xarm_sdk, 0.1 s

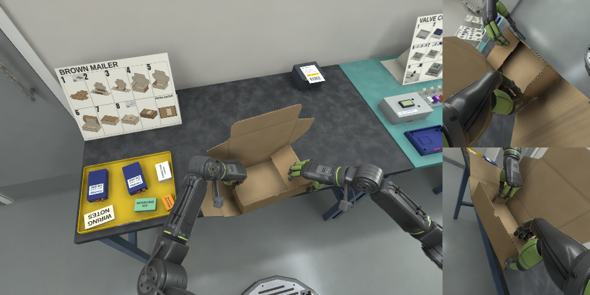R 482 -90 71, 15 16 -98, 69 69 22, 58, tips 15 9 125, 21 82 126, 4 82 126, -12 84 122, -28 82 110. L 547 134 53, 17 2 -98, -5 100 1, 0, tips 16 -38 124, 23 -51 125, 2 -48 125, -10 -43 56, -22 -42 51. Base. Camera 198 252 848, 53 -11 -84, -22 -97 -1
right.set_servo_cartesian([481.8, -90.1, 70.6, 167.3, -0.4, 135.4])
right.set_gripper_position(516)
right.move_thumb(15.4, 9.1, 124.7)
right.move_index(20.7, 82.2, 126.1)
right.move_middle(4.0, 82.5, 126.0)
right.move_ring(-12.0, 83.5, 121.9)
right.move_little(-28.3, 81.8, 110.1)
left.set_servo_cartesian([547.4, 134.4, 53.3, 179.6, 10.0, -177.0])
left.set_gripper_position(0)
left.move_thumb(15.6, -38.4, 123.7)
left.move_index(23.3, -50.7, 124.8)
left.move_middle(2.1, -48.4, 125.4)
left.move_ring(-9.8, -42.9, 56.1)
left.move_little(-21.9, -41.9, 51.0)
base.move(0.0, 0.0, 0.0)

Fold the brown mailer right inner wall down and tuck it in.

right.set_servo_cartesian([485.5, -101.8, 63.2, 173.9, -0.1, 144.0])
right.set_gripper_position(706)
right.move_thumb(14.7, -0.1, 124.5)
right.move_index(20.6, 93.3, 125.5)
right.move_middle(4.0, 94.6, 125.7)
right.move_ring(-12.5, 94.2, 121.2)
right.move_little(-27.2, 93.4, 107.6)
left.set_servo_cartesian([548.4, 133.8, 53.9, 179.5, 9.8, -177.1])
left.move_thumb(19.2, -78.2, 99.7)
left.move_index(16.7, -26.9, 110.8)
left.move_middle(5.0, -37.1, 119.2)
left.move_ring(-9.9, -43.2, 56.1)
left.move_little(-21.4, -41.4, 51.2)
base.move(0.0, 0.1, 0.0)
